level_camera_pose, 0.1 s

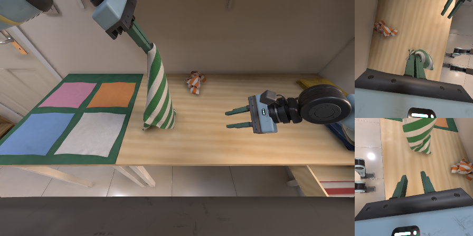R 187 333 257, -65 69 32, -1 -43 90, 36. L -82 134 357, 46 86 22, -1 25 -97, 3. Base. Head 0 52. Camera 1305, 0 78 62, 100 0 0
R547583314435569532499457590036 L479534339546586522499525403003 B500500500 E500500

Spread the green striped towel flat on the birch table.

L483526338548585521499525403000
